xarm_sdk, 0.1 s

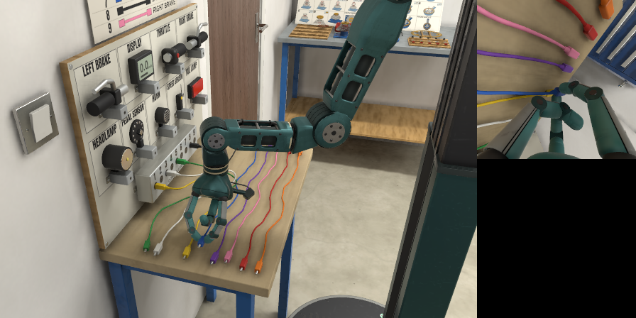R 417 249 858, 1 64 -77, 0 77 64, 21, tips 0 29 105, 12 7 151, -12 7 151. Base. Camera 116 970 1511, 25 -83 -50, -96 -29 0
arm.set_servo_cartesian([417.3, 249.0, 857.9, 140.4, 0.4, -180.0])
arm.set_gripper_position(123)
arm.move_thumb(0.0, 29.1, 105.3)
arm.move_index(12.3, 7.1, 151.1)
arm.move_middle(-11.8, 6.8, 151.2)
base.move(0.0, 0.0, 0.0)

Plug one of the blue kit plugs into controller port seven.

arm.set_servo_cartesian([423.0, 231.6, 900.2, 140.4, 0.4, -187.3])
arm.set_gripper_position(39)
arm.move_thumb(0.0, 29.1, 105.0)
arm.move_index(-0.5, -0.8, 143.3)
arm.move_middle(1.2, -0.6, 144.1)
base.move(0.1, 0.0, 0.0)
